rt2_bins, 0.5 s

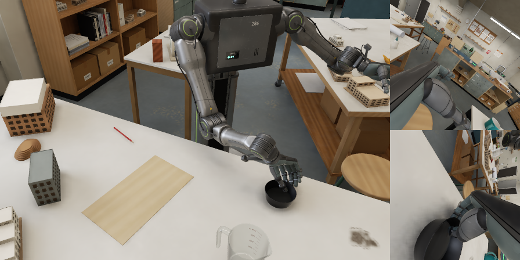R 672 -31 24, 54 18 -82, -55 81 -19, 16, tips 18 39 148, 25 73 149, 5 72 149, -15 73 145, -33 75 130. L 577 509 325, 93 -10 -35, -12 -99 -3, 114, tips 18 13 147, 25 -124 148, 5 -124 149, -15 -125 145, -33 -123 122. Camera 1328 -677 941, -74 28 -61, 34 94 2

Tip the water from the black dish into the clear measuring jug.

0 128 128 128 128 128 128 255 128 135 128 128 121 128 128 120 128 128 121 128 128 121 128 128 128 128 128 128 128 0 128 128 128 128 128 128 128 128 128 128 128 128 128 128 128
